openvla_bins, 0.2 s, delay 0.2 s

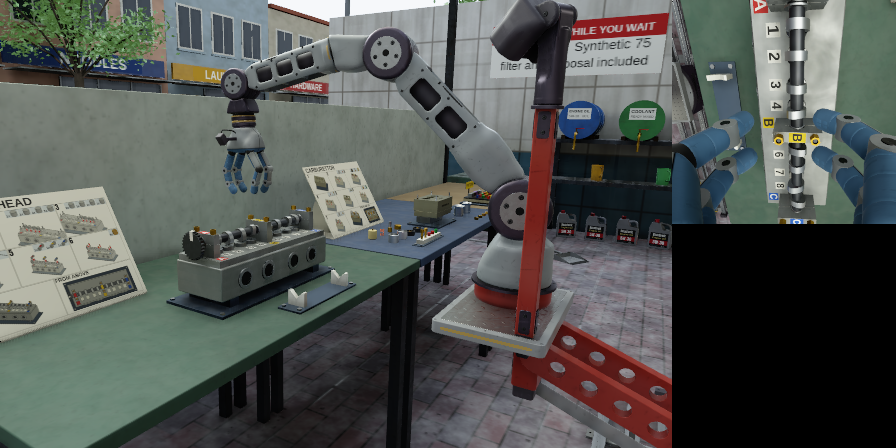R -221 -92 1262, 4 99 16, -84 -5 54, 49, tips 18 -33 146, 18 33 147, -18 33 147, -18 -33 147. Base. Camera 441, 2 -98 -20

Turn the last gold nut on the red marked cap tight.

133 124 125 129 128 130 99 128 128 128 128 128 128 128 128 128 128 128 128 128 128 128
